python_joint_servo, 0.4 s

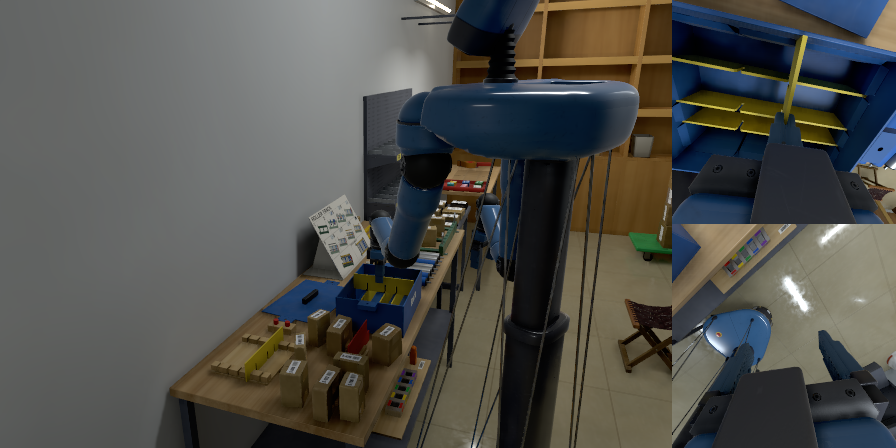R joints 42 -12 130 0 -113 -43, 285 -403 1017, 6 -5 -100, 0 -100 5, 94. L joints -36 30 67 0 -97 64, 513 -94 969, 0 1 -100, 47 -88 -1, 3. Torso joints 824. Base. Camera -623 1128 1700, 71 -64 -30, -67 -74 -2
right.servo_j([0.739, -0.207, 2.261, -0.001, -1.977, -0.743])
right.gripper.move(0.094)
left.servo_j([-0.624, 0.524, 1.164, -0.006, -1.693, 1.113])
left.gripper.move(0.003)
torso.move(0.824)
base.move(0.000, 0.000, 0.000)

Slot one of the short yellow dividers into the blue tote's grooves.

left.servo_j([-0.624, 0.542, 0.955, -0.006, -1.499, 1.113])
left.gripper.move(0.000)
